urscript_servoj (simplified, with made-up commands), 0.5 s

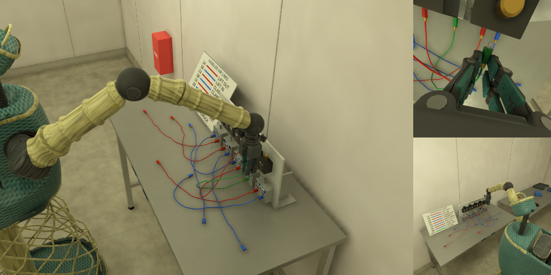R joints 134 21 -14 72 -5 -59 -14, 835 -581 208, 0 0 -100, -14 -99 0, 13. Torso joints 646. Base. Camera 4 -1569 1368, 42 67 -61, 85 -53 0
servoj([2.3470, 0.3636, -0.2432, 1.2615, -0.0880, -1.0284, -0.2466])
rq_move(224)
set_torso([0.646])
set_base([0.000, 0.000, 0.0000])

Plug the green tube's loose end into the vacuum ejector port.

servoj([2.3093, 0.3582, -0.2318, 1.1991, -0.0795, -1.0533, -0.2354])
rq_move(255)
set_base([0.000, 0.000, -0.0001])
